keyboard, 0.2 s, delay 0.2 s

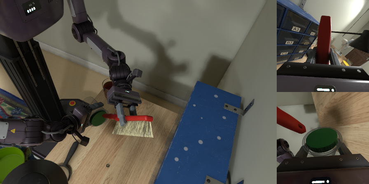R -125 702 461, 55 46 70, -34 88 -32, 77. L 8 545 325, 20 5 -98, -83 -52 -20, 36. Camera 1546, 5 77 64, 100 -7 0

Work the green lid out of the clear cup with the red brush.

R> d2 f6 w1 i7 j4 x3 L> d12 f12 w8 q5 x10
